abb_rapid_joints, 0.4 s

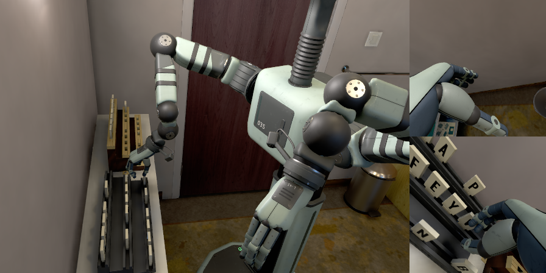R joints 114 36 35 124 52 41 9, 451 -251 110, 0 -1 -100, 94 -34 0, 20, tips 13 23 105, 20 56 105, 5 56 105, -8 34 55. L joints 164 54 46 111 79 -9 -27, 461 343 433, 0 0 -100, -96 -29 0, 81, tips 13 10 103, 18 -89 104, 3 -89 105, -11 -90 102. Torso joints 803. Base. Camera 767 573 862, -48 -68 -55, -85 52 10
T_ROB_R: MoveAbsJ [114.1,36.1,34.6,124.1,51.8,40.8,9.0], vmax, fine, tool0;
T_ROB_R: g_MoveTo 20.1;
T_ROB_R: Set_thumb [12.8,22.9,104.7];
T_ROB_R: Set_index [19.9,55.8,105.5];
T_ROB_R: Set_middle [5.0,55.5,105.5];
T_ROB_R: Set_ring [-8.1,33.6,55.3];
T_ROB_L: MoveAbsJ [163.8,54.4,46.1,111.2,79.5,-9.0,-27.1], vmax, fine, tool0;
T_ROB_L: g_MoveTo 80.6;
T_ROB_L: Set_thumb [12.6,10.3,103.3];
T_ROB_L: Set_index [17.7,-89.0,104.3];
T_ROB_L: Set_middle [3.4,-89.5,105.3];
T_ROB_L: Set_ring [-10.6,-90.1,102.1];
Set_torso [802.9];
Set_base [0.0,0.0,0.0];

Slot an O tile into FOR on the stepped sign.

T_ROB_R: MoveAbsJ [107.2,16.0,44.6,114.3,62.8,33.8,26.5], vmax, fine, tool0;
T_ROB_R: g_MoveTo 20.4;
T_ROB_R: Set_thumb [13.1,23.0,104.7];
T_ROB_R: Set_middle [5.0,55.2,105.5];
T_ROB_R: Set_ring [-8.1,33.6,55.4];
T_ROB_L: MoveAbsJ [163.9,54.4,46.1,111.1,79.5,-9.1,-27.1], vmax, fine, tool0;
Set_base [-0.1,0.0,0.0];
